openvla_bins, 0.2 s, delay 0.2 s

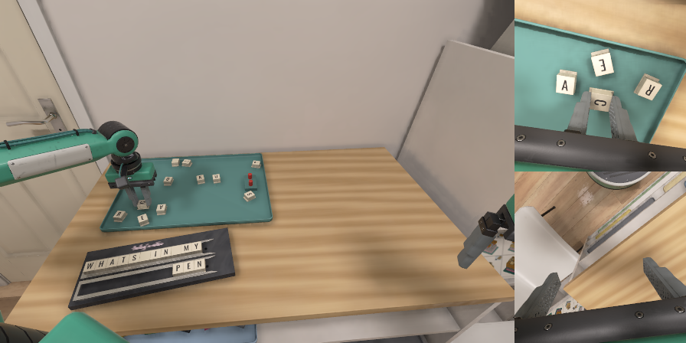R 361 143 347, 0 79 61, -91 -26 33, 110. L -334 86 725, 0 79 61, -99 7 -10, 25. Base. Head 25 38. Camera 556, 0 -79 -61

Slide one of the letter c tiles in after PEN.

128 128 128 128 128 128 255 159 139 107 128 165 156 0 128 128 128 128 128
